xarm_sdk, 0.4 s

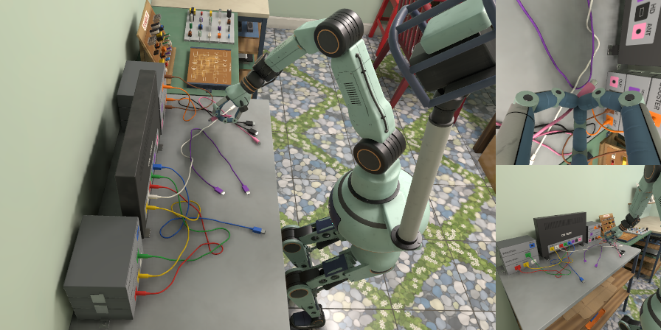R 449 -260 86, 63 19 -75, 73 -48 49, 2, tips 0 -9 133, 7 4 129, -7 7 133. Base. Camera 481 932 1123, -9 -68 -73, -100 4 9
arm.set_servo_cartesian([449.4, -260.0, 85.7, 147.2, -26.5, 72.6])
arm.set_gripper_position(10)
arm.move_thumb(0.0, -8.8, 132.5)
arm.move_index(7.3, 3.9, 128.9)
arm.move_middle(-6.5, 6.7, 133.4)
base.move(0.0, 0.0, 0.0)

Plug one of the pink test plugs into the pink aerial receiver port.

arm.set_servo_cartesian([474.4, -268.4, 67.6, 149.8, -31.7, 55.3])
arm.set_gripper_position(0)
arm.move_thumb(0.0, -3.8, 128.4)
arm.move_index(6.1, 3.1, 128.5)
arm.move_middle(2.1, -0.5, 126.3)
